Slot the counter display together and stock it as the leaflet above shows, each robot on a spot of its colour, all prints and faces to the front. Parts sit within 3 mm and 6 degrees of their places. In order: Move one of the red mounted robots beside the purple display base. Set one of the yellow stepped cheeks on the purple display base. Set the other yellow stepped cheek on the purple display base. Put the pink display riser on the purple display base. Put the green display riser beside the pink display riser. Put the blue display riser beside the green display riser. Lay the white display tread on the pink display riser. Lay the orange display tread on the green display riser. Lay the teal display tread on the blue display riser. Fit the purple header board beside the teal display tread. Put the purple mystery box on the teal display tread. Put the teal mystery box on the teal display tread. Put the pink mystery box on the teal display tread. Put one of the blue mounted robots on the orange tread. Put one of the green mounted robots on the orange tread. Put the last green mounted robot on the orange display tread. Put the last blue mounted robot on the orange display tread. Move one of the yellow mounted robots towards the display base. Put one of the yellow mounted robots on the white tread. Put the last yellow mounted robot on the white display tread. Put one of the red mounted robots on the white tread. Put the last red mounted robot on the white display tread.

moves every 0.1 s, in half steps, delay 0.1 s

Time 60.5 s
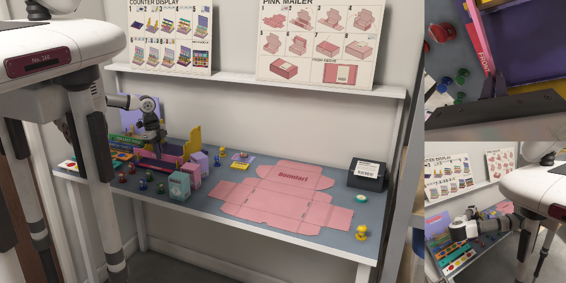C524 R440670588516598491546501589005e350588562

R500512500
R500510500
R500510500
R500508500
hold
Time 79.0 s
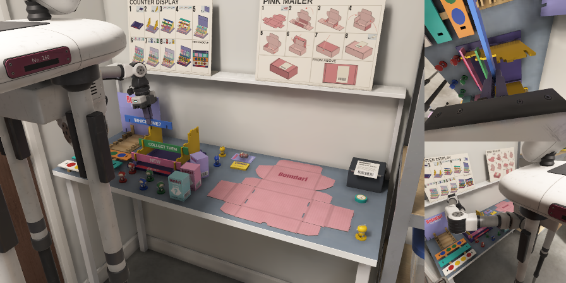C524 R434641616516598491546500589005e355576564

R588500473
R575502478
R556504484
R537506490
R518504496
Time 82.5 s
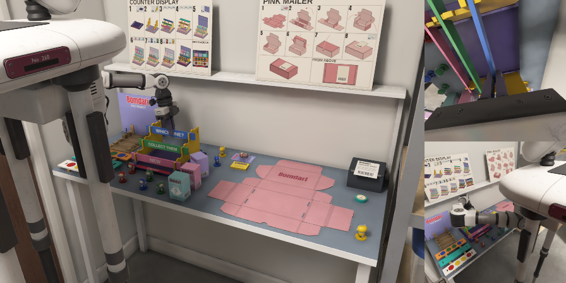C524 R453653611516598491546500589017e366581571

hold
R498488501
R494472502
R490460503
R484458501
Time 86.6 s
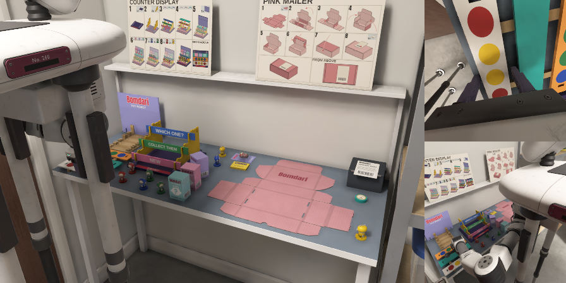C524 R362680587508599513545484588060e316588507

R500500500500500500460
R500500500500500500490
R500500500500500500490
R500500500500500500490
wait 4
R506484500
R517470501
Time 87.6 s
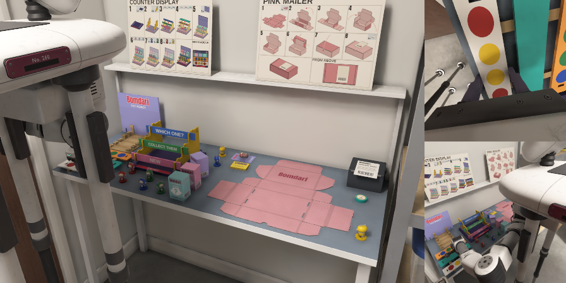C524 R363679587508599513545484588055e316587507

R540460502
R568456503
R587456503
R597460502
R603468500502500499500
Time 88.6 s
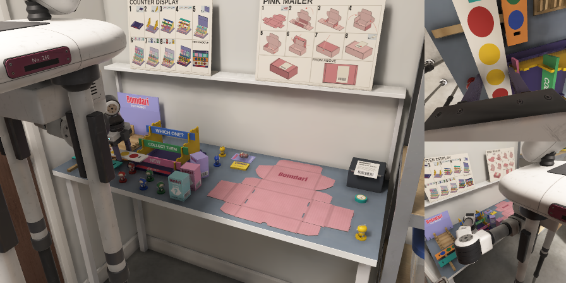C524 R409664587508599514545484588055e329580537

R609498500
R608498501
R599498501
R585500502
R564504502499500498500
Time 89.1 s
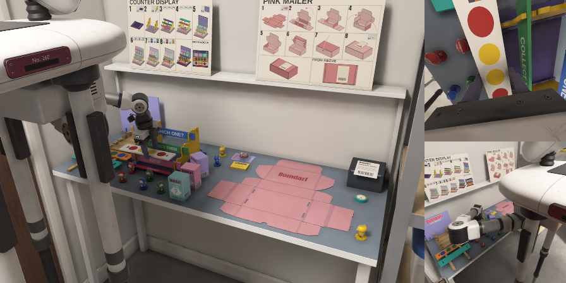C524 R438664586508599513545485588055e346582558

R543506503
R520504502
hold
hold
R500500500
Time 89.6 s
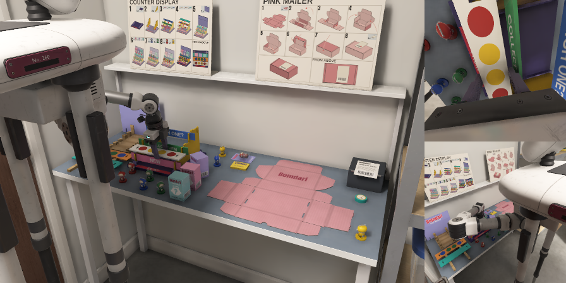C524 R441664587508599513545485588055e351584562

hold
hold
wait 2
R501504502
R501508504
R503508503
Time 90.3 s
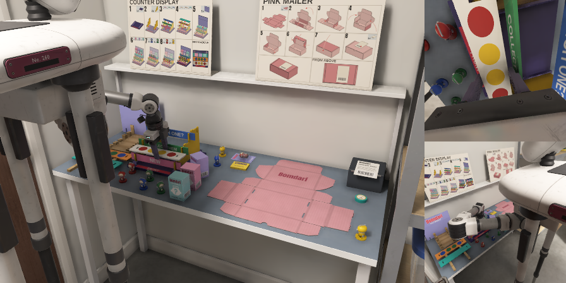C524 R442665587508599513545485588055e351584562

R503508503
R501508502
R500510500
R499510498
R499508498
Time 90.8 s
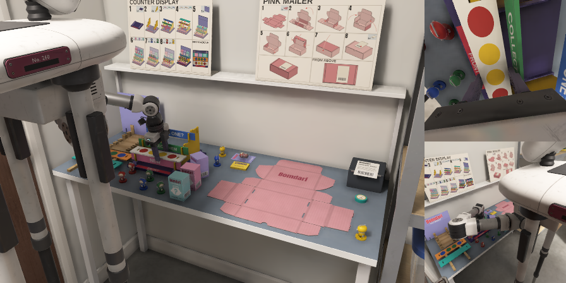C524 R442668587508599513545485588055e352586563

hold
hold
R500502500
R500502500500500500510
R500502500500500500504
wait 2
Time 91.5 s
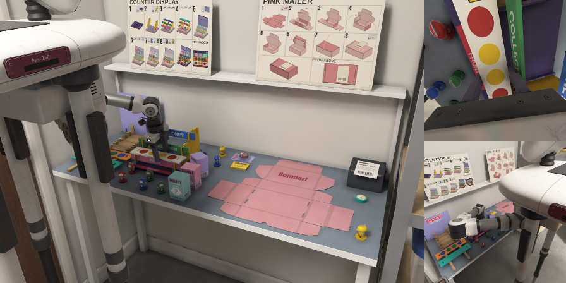C524 R442668587508599513545485588059e352586563

R500496500
R499484498
R496474493
R494468489
R486470490
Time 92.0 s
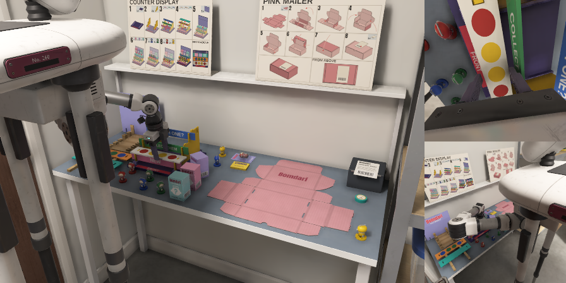C524 R441663586508599513545485588059e350583562

R475478495e474492479
R457488510
R433496522
R416500532500500500509
R404504535
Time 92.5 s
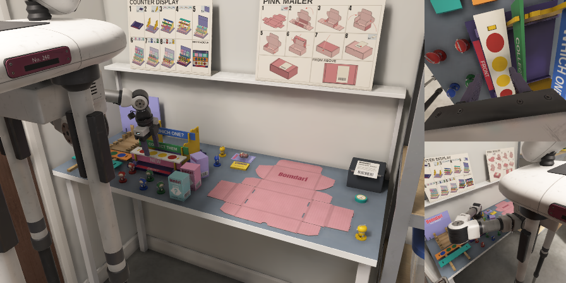C524 R428661589508599513545484588059e340581552

R401506538
R403510544
R408510553501500502500
R412512560e478516471
R415512563
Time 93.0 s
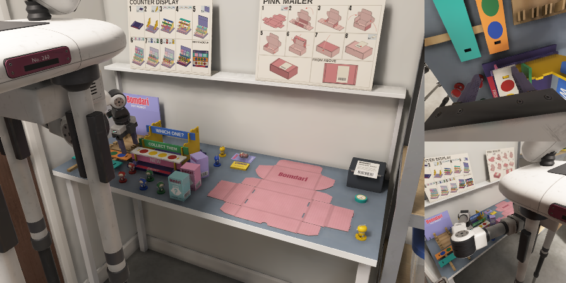C524 R401663604508599514545484588068e330582540

R416514565
R421512561
R429512554
R443512544
R460512532
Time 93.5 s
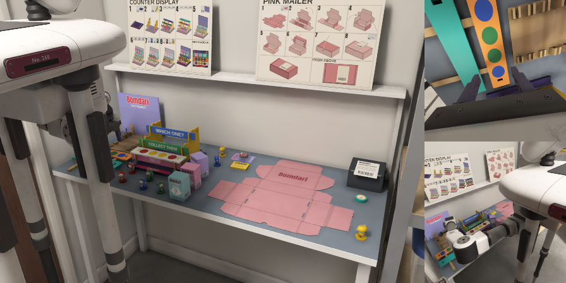C524 R384666618509599514545484588068e328587538

R476510518
R492504507
hold
hold
hold
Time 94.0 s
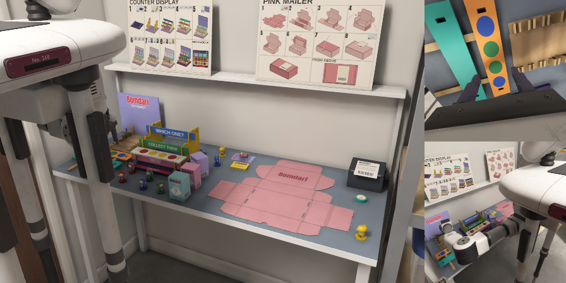C524 R381667620508599514545484588068e328588538

hold
R501516504
R502532506
R504546507
R504550507
R504542505
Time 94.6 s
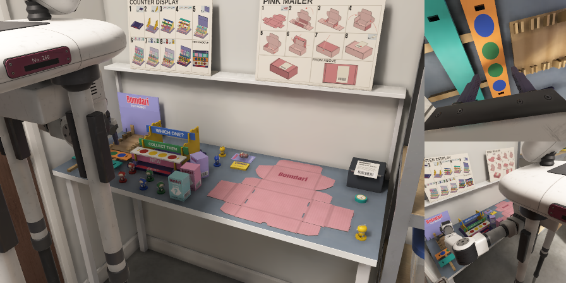C524 R381674622508599514545484588068e330592540

R501528504
R501512502
R500504500
hold
R500500500500500500460
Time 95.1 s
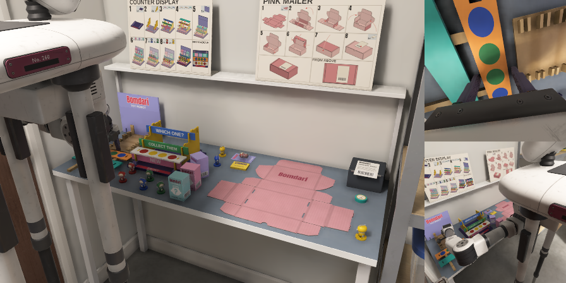C524 R381679622508599514545484588068e330594541

R500500500500500500460
R500500500500500500460
R500500500500500500460
R500500500500500500490
R500500500500500500490
R500500500500500500490
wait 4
R502480499
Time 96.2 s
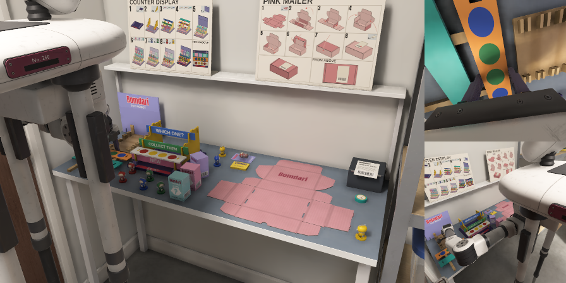C524 R381679622508599514545484588055e330594541

R503456497
R512430484
R524416469
R543420457e492458482
R562432451e499464492
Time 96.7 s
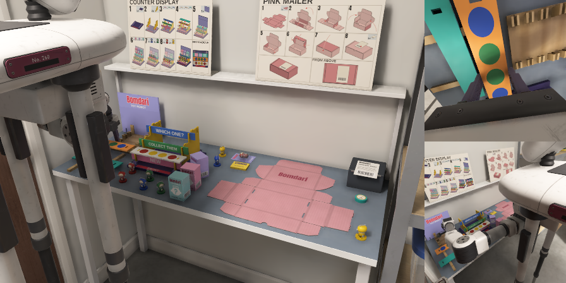C524 R388661615508599514545484588055e328584538

R579450453e508466506
R591466458
R602478465
R604486470
R606492476
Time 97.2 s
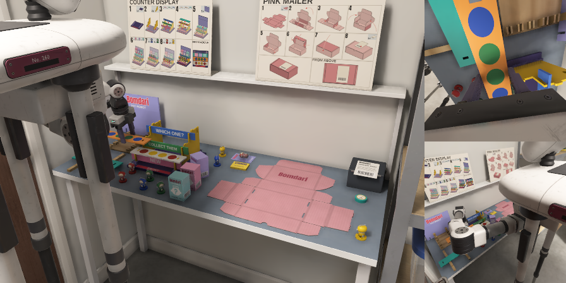C524 R413654604508599514545484588055e334578545

R608496482502500499500
R611496485
R607498486
R599500489
R585502491501500497500
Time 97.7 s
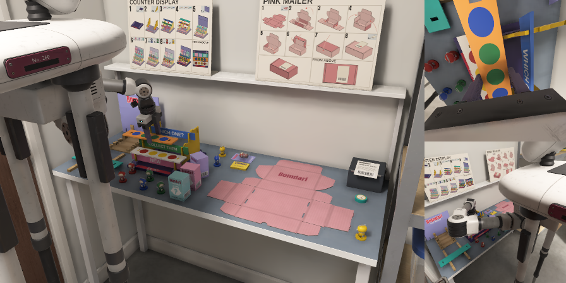C524 R441653600508599514545484588055e351577561

R564504496
R544504498
R521502500
R506502500
R500500500
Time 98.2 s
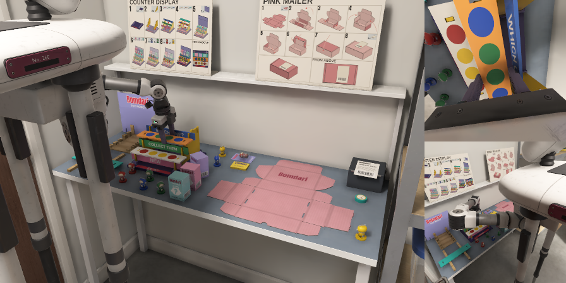C524 R449654600509599515545483588055e359578566

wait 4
R501502502
R501504502
R501508504
R501508504
R501508504
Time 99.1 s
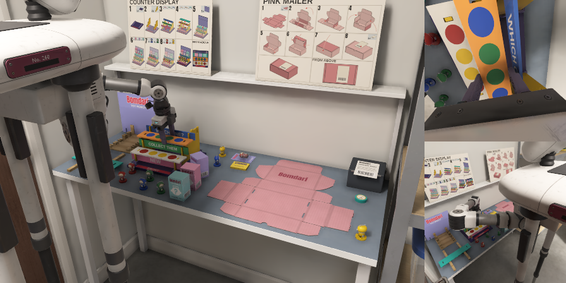C524 R449655601509599515545483588055e359578567

R501508502
R500510500
R499512498
R499508498
hold
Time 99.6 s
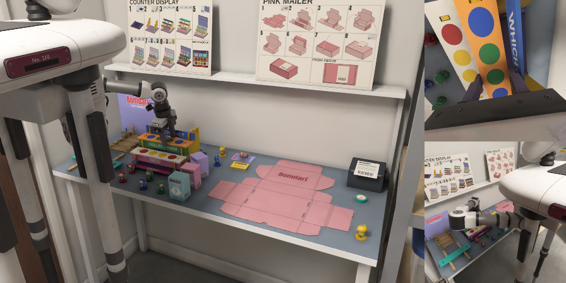C524 R449658601509599515545483588055e359580567

R500502500
hold
hold
R500502500500500500510
R500502500500500500504
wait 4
R499494498
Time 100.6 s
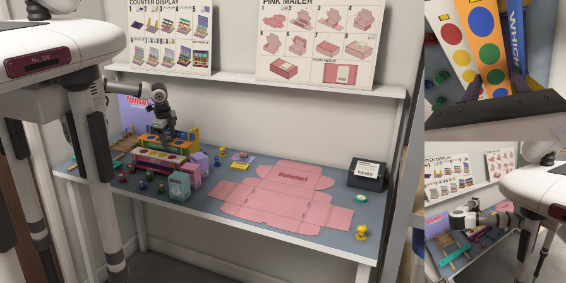C524 R449658601508599515545483588059e360580567

R499484496
R496472493
R492466488
R478472484
R459484490
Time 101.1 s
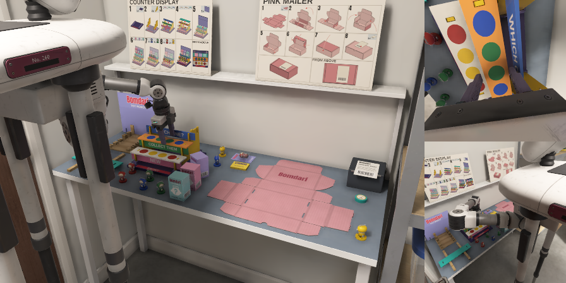C524 R448652598509599515545483588059e357576565

R434496496
R411504497
R394508499498500501509
R389510500
R389516502
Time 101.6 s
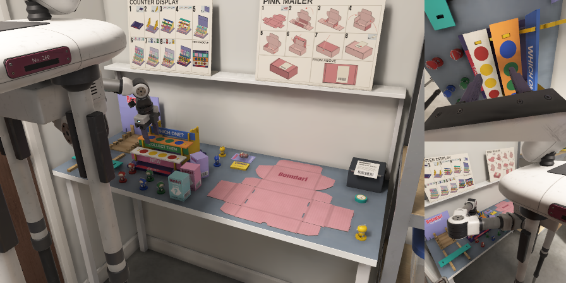C524 R423652598508599514545483588059e339575550

R390524504
R391530508498500501500e444522430
R392530510e454524435
R392532510
R394532509
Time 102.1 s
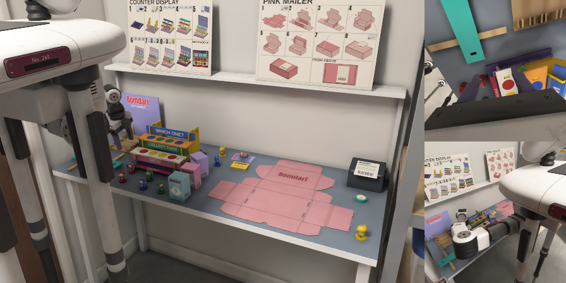C524 R397659600509599514545484588068e325581532

R398530510
R406530509
R425526508
R447520505
R469512502
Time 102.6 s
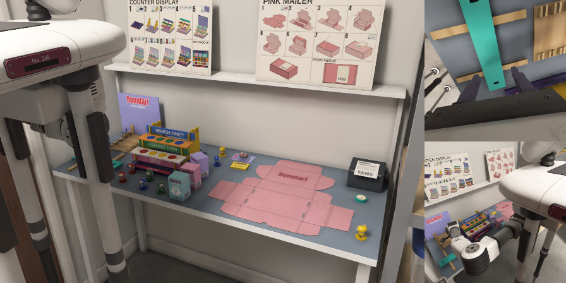C524 R373667603509599514545484588068e320585521

R488506502
hold
hold
hold
hold
R501516502
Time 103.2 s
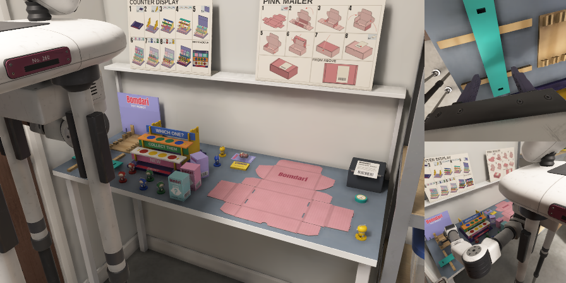C524 R371667603509599514545484588068e320585521

R501532504
R504546505
R504550507
R504542505
R501528504
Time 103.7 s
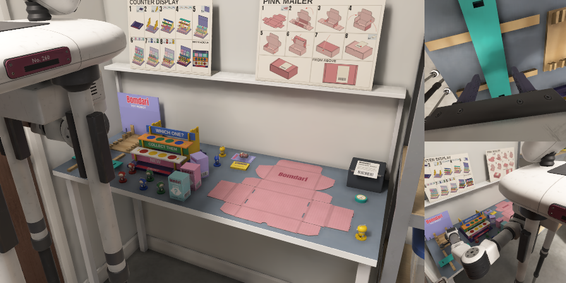C524 R372678604509599514545484588068e321591524

R501514504
R501504502
hold
R499498498500500500460
R500500500500500500460
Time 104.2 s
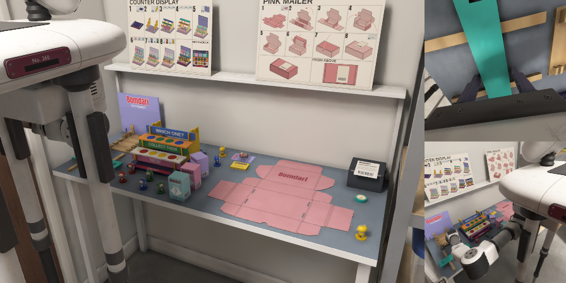C524 R372680605508599514545484588068e321592524

R500500500500500500460
hold
R500500500500500500460
R500500500500500500490
R500500500500500500490
R500500500500500500490
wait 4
R502480499
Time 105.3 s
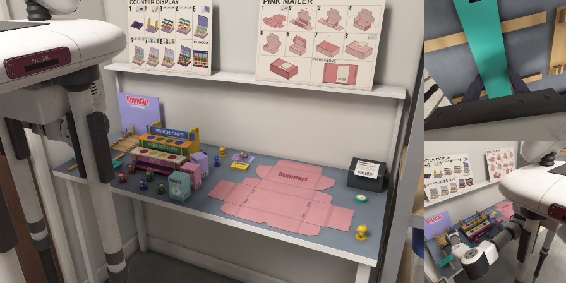C524 R372680605508599514545484588055e321592524

R506456500
R523432501e503466501
R544420500e508464512
R566420502
R582428505
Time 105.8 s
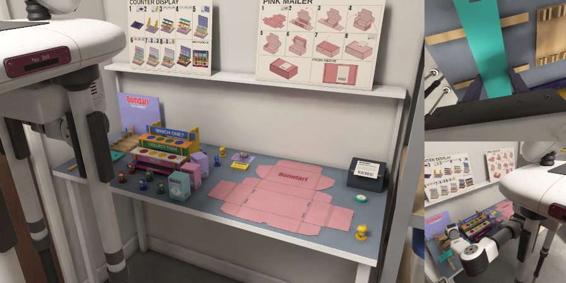C524 R379665604508599514545484588055e322583526

R593440508
R598448510
R600456510
R603462513
R605470512
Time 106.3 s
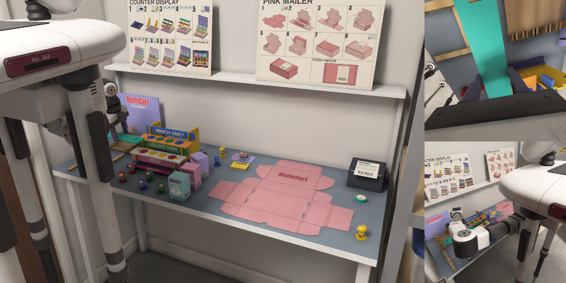C524 R406650606508599513545484588055e333576542

R607474513
R606478516
R606480516
R608484515
R607488513
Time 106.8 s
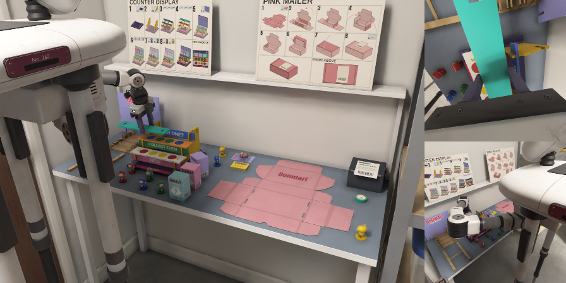C524 R435644610508599513545485588055e351573560

R599494514
R587498514
R564504511
R543506509
R521504506
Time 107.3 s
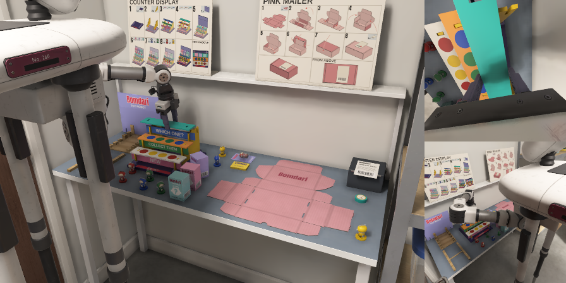C524 R454644613508599513545485588055e368574570

hold
hold
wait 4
R500502500
R503506501
R503508503
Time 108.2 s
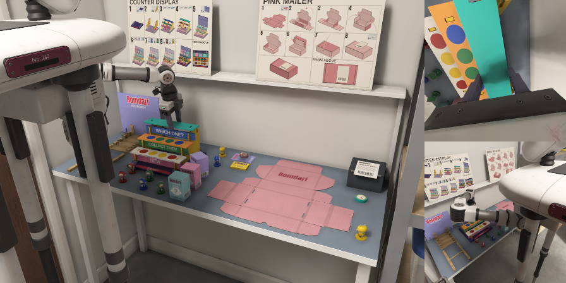C524 R456644613508599513545484588055e368574571

R503510503
R501510504
R501510502
R500510500
R497512499
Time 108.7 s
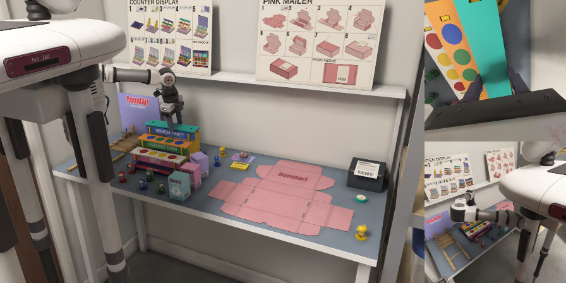C524 R457646614509599513545484588055e369576571

R498514501498500501500
R500500500500500500500
R500500500500500500500
hold
hold
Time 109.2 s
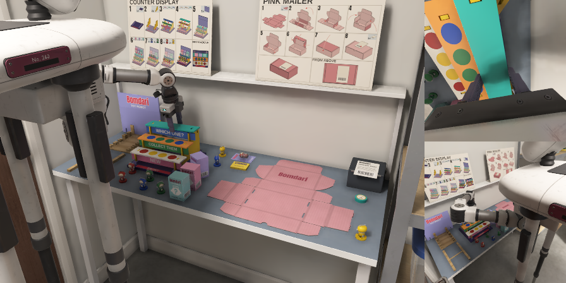C524 R457647614509599513545484588055e369576571

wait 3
R499498498
R499496498
R498496501
hold
R500502500
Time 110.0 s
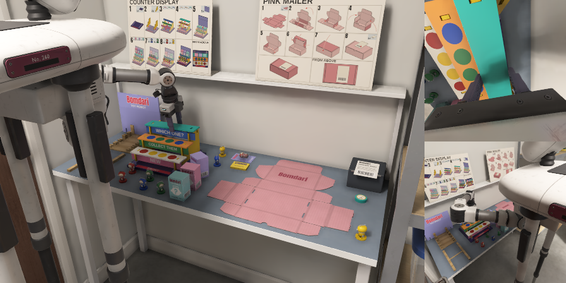C524 R456646614509599513545484588055e369576571

R500506500
R500510500
R502512499
hold
R500506500497500499500
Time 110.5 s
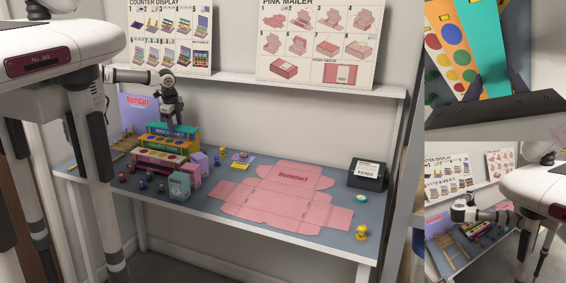C524 R457648614509599514545484588055e369576571

hold
hold
R500500500500500500500
hold
hold
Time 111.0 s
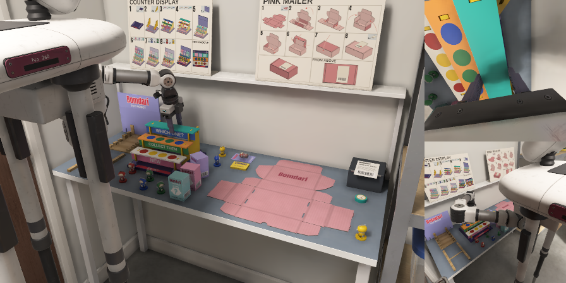C524 R456648614509599514545484588055e369576571

hold
R501500502500500500510
R501500502500500500504
hold
hold
hold
